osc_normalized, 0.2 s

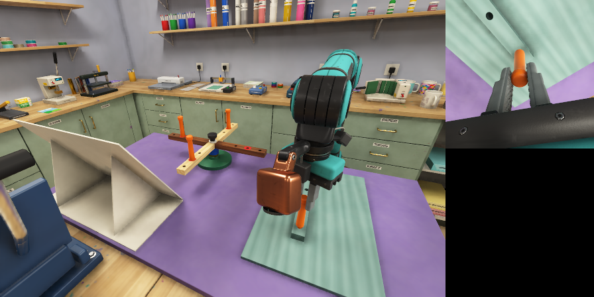R 892 53 109, 0 0 -100, 28 96 0, 19. Camera 1284 119 440, -72 -51 -47, -56 83 -5

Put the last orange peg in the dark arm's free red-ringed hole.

[0.001, 0.000, 0.102, 0.000, 0.000, 0.000, 0.83]
